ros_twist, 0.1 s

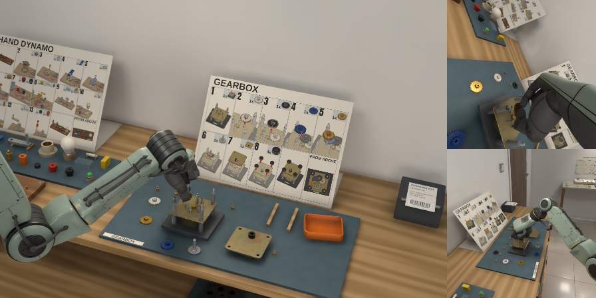R 516 -327 964, 15 -30 -94, 93 37 3, 0, tips 22 44 129, 25 67 131, 8 52 78, -13 50 69. Camera -777 -712 1944, 83 19 -53, 25 -97 4

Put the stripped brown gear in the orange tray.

twist: {linear: {x: 0.000, y: -0.001, z: 0.034}, angular: {x: 0.00, y: 0.00, z: 0.00}}
gripper: {position: 0.000}
thumb: {thumb_x: 0.000, thumb_y: 0.000, thumb_z: 0.000}
index: {index_x: 0.000, index_y: 0.000, index_z: 0.000}
middle: {middle_x: 0.000, middle_y: 0.012, middle_z: -0.010}
ring: {ring_x: 0.000, ring_y: 0.015, ring_z: -0.008}
